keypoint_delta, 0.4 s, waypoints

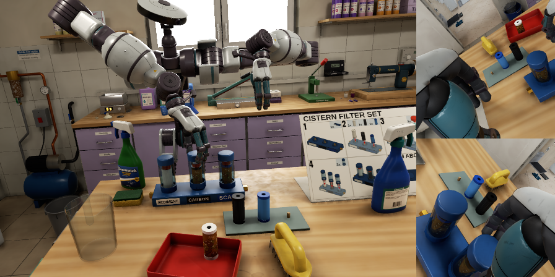R -68 355 948, 0 100 1, 55 1 -84, 63, tips 21 16 153, 30 99 155, 5 100 154. L 184 227 1109, -1 100 0, -3 0 100, 46, tips 21 -25 153, 30 -91 155, 6 -91 154. Base. Camera 522, -2 31 95, 100 7 0

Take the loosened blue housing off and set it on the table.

R501500499565500514434499483t500500500m500500500 L500500500499501504500501495t500501500i500500500m500500500 B500500500
